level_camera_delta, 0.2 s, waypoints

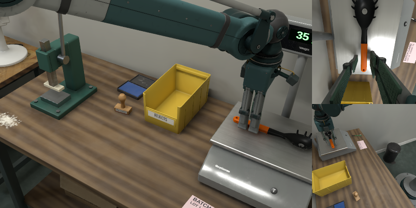R 293 685 816, 1 100 -1, -52 0 -85, 45. Camera 825, 0 61 79, 100 0 0

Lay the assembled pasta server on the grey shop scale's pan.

R500500500
